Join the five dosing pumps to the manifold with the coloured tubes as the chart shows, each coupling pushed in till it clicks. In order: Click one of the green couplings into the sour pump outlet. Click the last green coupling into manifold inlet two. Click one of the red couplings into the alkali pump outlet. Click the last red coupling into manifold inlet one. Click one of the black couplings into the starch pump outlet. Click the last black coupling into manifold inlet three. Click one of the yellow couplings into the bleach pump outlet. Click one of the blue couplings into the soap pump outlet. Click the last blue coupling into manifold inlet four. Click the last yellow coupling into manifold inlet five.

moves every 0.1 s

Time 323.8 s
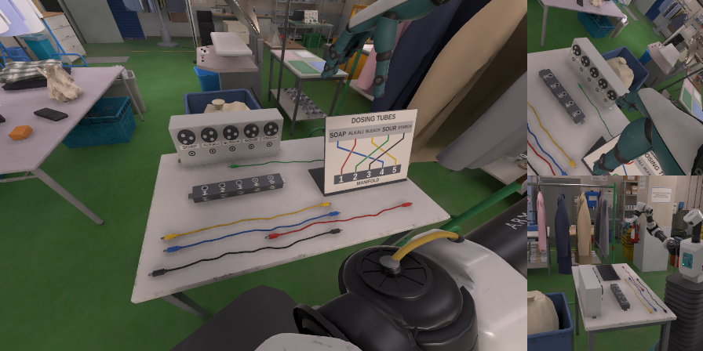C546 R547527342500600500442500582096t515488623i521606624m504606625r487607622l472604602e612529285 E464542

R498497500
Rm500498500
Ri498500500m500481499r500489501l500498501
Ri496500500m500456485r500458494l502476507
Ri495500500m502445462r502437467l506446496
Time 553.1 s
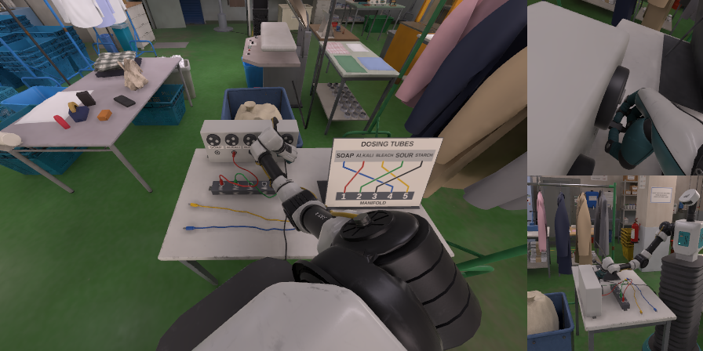C551 R531655408487592537599514499002t518534606i519558607m506545562r489544555l478542551e532616312 E465550

R499498502t503517490i503485491
Rt503519488i502483489
Rt503521486i501481487
Rt504523485i504479486
R498497502500500500500
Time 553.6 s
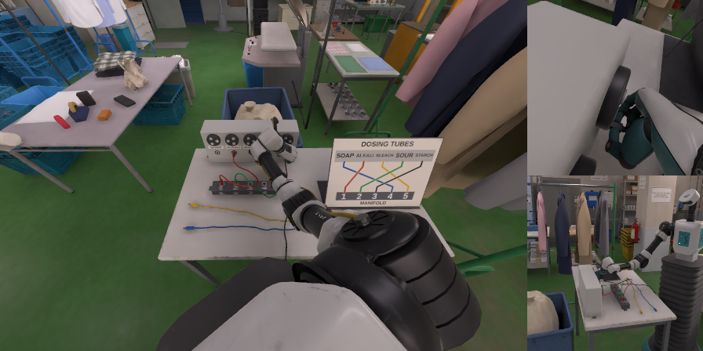C551 R531656408487592537599514499002t518535606i519558607m506545562r489544555l478542551e532616312 E465550

R497497504500502500500
R497496505500503500500
R496497505500503500500
R496496506500502500500
R496496506500502500500
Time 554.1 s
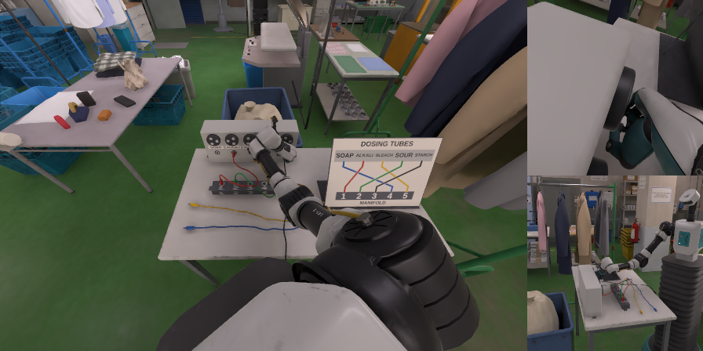C551 R531656410490592537599514494001t517535606i518558607m506545562r489544555l478542551e529613315 E465550

hold
hold
R497496506
R497495507
R496493508
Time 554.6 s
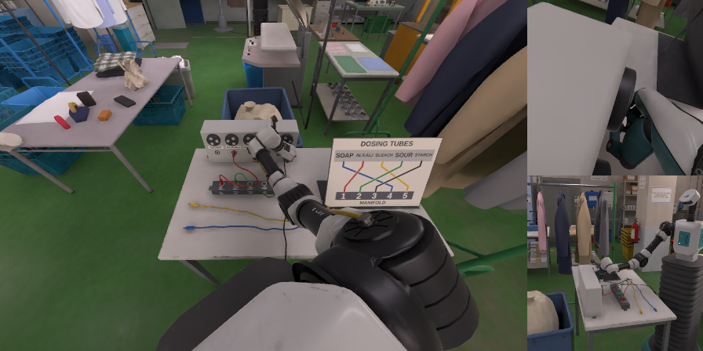C551 R531655410490592537599513493001t516536606i518558608m506545562r489544555l478542551e528613316 E465550

R494494508
R492495507
R492496507
R494498507
R496499508t504520487i505477485
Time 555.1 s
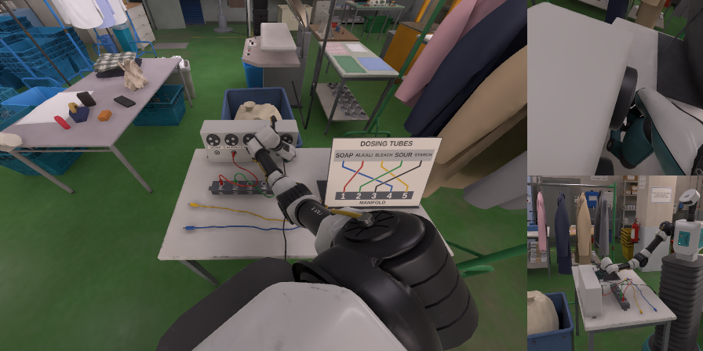C551 R530656410490592537599513493001t516537605i518559608m506545562r489544555l478542551e527612316 E465550

R499499508
R500497507
R501495507
R498495507
R495495506
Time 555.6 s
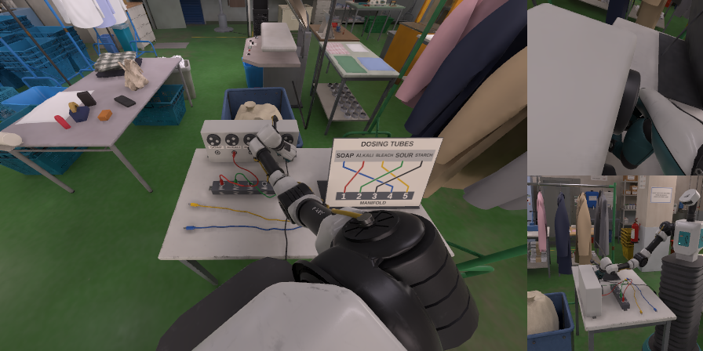C551 R531656411490592537599514493000t514537605i518559608m506545562r489544555l478542551e528612316 E465550

R493495506
hold
hold
hold
R496494507
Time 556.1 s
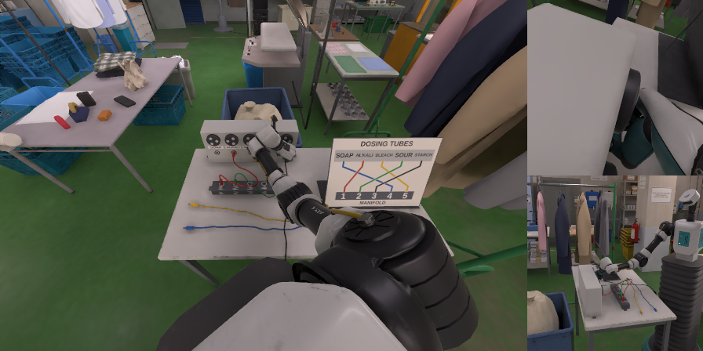C551 R530656411490592537599513493000t514537605i518559608m506545562r489544555l478542551e527612317 E465550

R496492509
R498493509
R500496508
R500497507
R498498506
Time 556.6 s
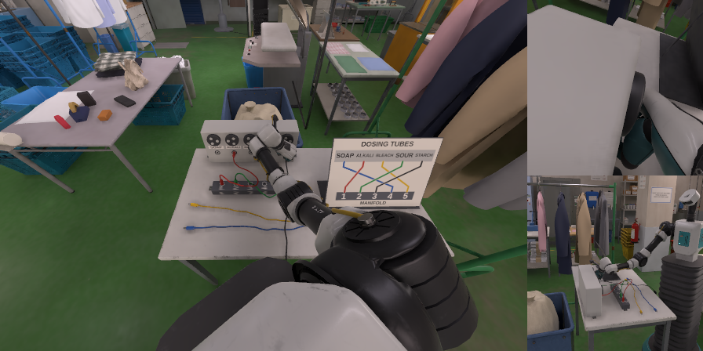C551 R531656412490592537599514493000t514537605i518559608m506545562r489544555l478542551e528611317 E465550

R494498507
R492498507
R491496507
R491494507
R493494508
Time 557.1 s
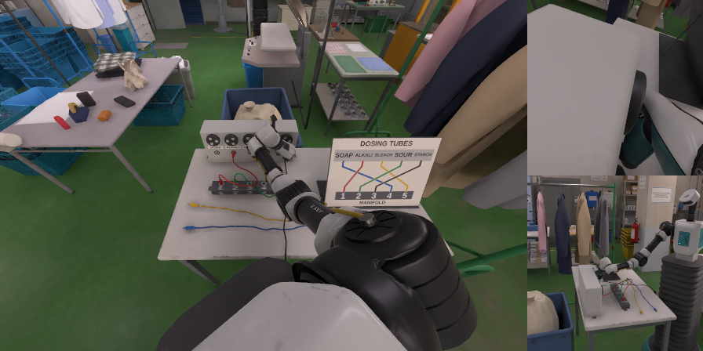C551 R530656412491593537599513492000t514537605i518559608m506545562r489544555l478542551e526610318 E465550

R496495508
R497495508
hold
hold
R499498501
